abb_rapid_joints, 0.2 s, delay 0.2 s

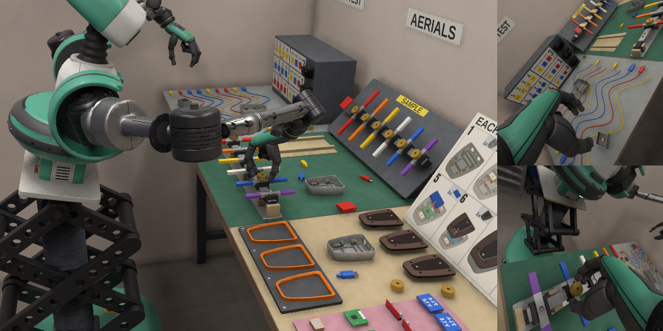R joints 121 58 -109 93 136 -89 -97, 466 -222 76, 1 2 -100, -62 79 1, 33, tips 15 23 124, 24 71 125, 7 71 125, -10 40 66, -21 39 59. L joints 118 108 -80 105 108 -81 -27, 399 500 174, 0 1 -100, -90 43 0, 50, tips 15 -14 125, 24 -79 125, 7 -80 125, -10 -40 66, -21 -39 59. Torso joints 158. Base. Camera 64 -1384 670, 27 86 -42, 96 -28 4
T_ROB_R: MoveAbsJ [121.4,57.9,-109.0,93.3,136.4,-88.7,-96.9], vmax, fine, tool0;
T_ROB_R: g_MoveTo 33.2;
T_ROB_R: Set_thumb [15.0,22.6,124.2];
T_ROB_R: Set_index [23.9,70.6,124.9];
T_ROB_R: Set_middle [6.6,71.0,124.9];
T_ROB_R: Set_ring [-9.8,40.0,65.9];
T_ROB_R: Set_little [-21.4,39.2,59.4];
T_ROB_L: MoveAbsJ [118.5,108.4,-80.2,104.7,108.5,-81.3,-26.9], vmax, fine, tool0;
T_ROB_L: g_MoveTo 50.2;
T_ROB_L: Set_thumb [15.1,-14.3,124.6];
T_ROB_L: Set_index [23.6,-79.3,125.2];
T_ROB_L: Set_middle [6.5,-79.7,125.4];
T_ROB_L: Set_ring [-9.6,-40.3,65.8];
T_ROB_L: Set_little [-21.5,-38.9,59.5];
Set_torso [158.0];
Set_base [0.0,0.0,0.0];

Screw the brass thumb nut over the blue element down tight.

T_ROB_R: MoveAbsJ [120.6,42.8,-109.9,86.4,128.2,-110.0,-135.9], vmax, fine, tool0;
T_ROB_R: g_MoveTo 33.4;
T_ROB_R: Set_thumb [15.2,22.4,124.2];
T_ROB_R: Set_index [23.9,70.3,124.9];
T_ROB_R: Set_middle [6.6,71.1,124.8];
T_ROB_R: Set_ring [-9.9,40.0,66.1];
T_ROB_R: Set_little [-21.2,39.2,58.7];
T_ROB_L: MoveAbsJ [118.3,108.4,-80.4,104.7,108.5,-81.1,-27.0], vmax, fine, tool0;
T_ROB_L: g_MoveTo 49.9;
T_ROB_L: Set_thumb [15.1,-13.8,124.6];
T_ROB_L: Set_middle [6.6,-79.7,125.4];
T_ROB_L: Set_ring [-9.7,-40.2,65.7];
T_ROB_L: Set_little [-21.3,-38.9,59.5];
Set_torso [159.0];
Set_base [-0.1,-0.1,0.0];
